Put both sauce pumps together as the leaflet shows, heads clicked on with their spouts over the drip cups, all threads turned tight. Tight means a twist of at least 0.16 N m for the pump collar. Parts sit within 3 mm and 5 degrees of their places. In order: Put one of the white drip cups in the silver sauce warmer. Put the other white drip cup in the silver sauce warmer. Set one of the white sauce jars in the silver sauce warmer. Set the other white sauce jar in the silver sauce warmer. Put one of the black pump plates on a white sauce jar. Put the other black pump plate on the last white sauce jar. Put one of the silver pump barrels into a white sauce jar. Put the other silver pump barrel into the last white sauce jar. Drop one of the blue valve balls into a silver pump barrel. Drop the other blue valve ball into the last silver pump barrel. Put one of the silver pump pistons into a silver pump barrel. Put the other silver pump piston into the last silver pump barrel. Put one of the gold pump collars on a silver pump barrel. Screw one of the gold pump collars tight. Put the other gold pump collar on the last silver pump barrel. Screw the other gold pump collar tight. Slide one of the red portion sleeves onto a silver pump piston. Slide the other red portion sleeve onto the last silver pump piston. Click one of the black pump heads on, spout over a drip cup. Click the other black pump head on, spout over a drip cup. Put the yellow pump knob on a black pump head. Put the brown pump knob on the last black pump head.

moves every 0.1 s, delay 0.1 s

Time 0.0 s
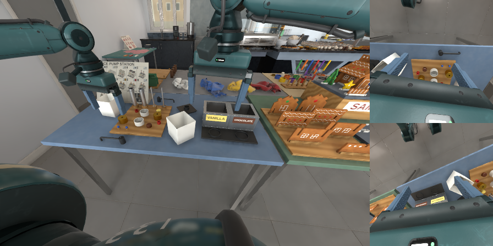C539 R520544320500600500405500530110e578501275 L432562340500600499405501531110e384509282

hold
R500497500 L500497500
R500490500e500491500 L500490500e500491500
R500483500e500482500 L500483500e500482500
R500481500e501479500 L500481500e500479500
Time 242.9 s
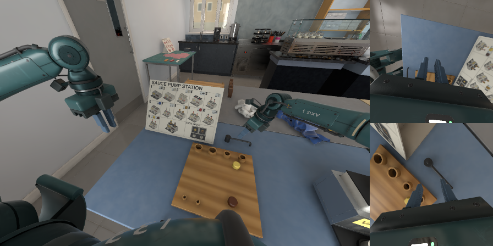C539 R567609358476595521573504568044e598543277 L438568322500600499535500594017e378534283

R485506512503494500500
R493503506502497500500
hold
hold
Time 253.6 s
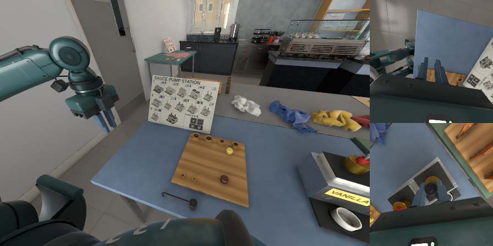C539 R674577291524594524571500430027e632531209 L438568322501600499535500594017e378534283

R500511499
R500513499
R501513499
hold
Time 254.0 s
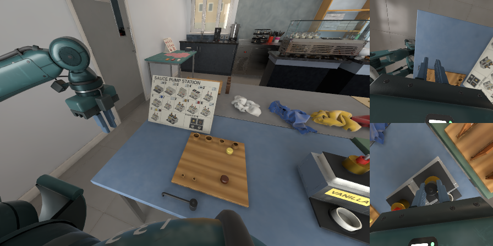C539 R674579291525594525571500430027e633532209 L438568322501600499535500594017e378534283

hold
R500505499
R500501499
R501500499
hold
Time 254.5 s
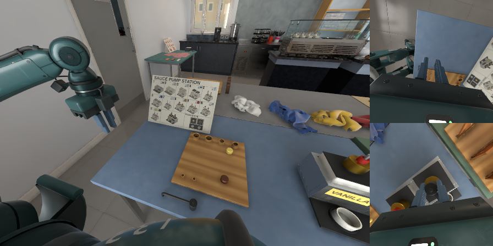C539 R674579291524594524571500430027e632532209 L438568322500600499535501594017e378534283

hold
hold
R500500500500500500511
hold
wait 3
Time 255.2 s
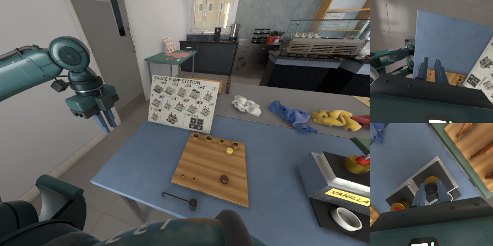C539 R674579291524594524571500430029e632532209 L438568322500600499535500594017e378534283

hold
hold
hold
R499489500
R497478500
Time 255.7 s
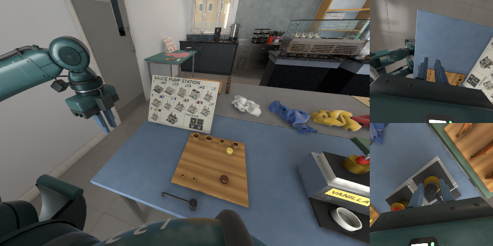C539 R674578291524594524571500430038e632532209 L438568322500600499535501594017e378534283

R488472500499497500500
R476473499497494499500
R462481498496490499500e499494494
R451491498495487499500
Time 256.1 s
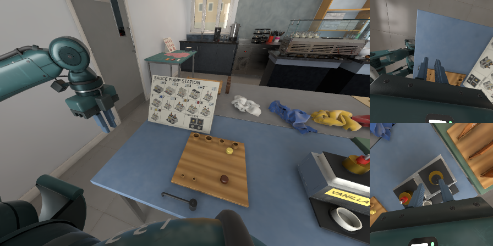C539 R664567290523595523577497436038e632529208 L438568322500600499535501594017e378534283

R445497498494486499500
R445501498494486500506
R444505498494486500500
R444509497494486500500
